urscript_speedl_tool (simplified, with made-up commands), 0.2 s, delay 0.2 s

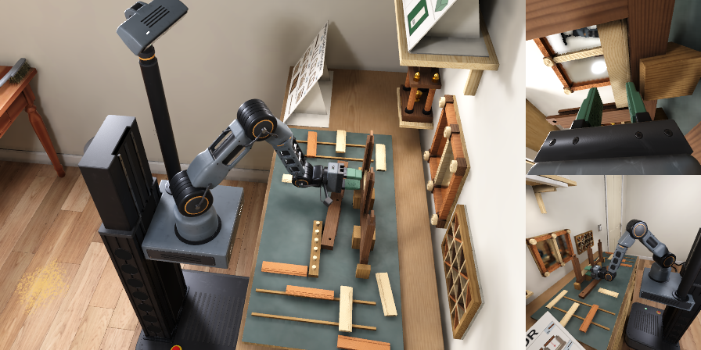R 285 1207 1138, 99 2 -14, -2 100 0, 39. Base. Camera 1322, -2 72 70, 100 3 0

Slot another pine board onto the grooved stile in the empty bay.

speedl(in_tool([0.205, 0.002, -0.067, -0.82, 0.01, -0.06]), a=5)
rq_move(149)
set_base([0.000, 0.000, 0.00])
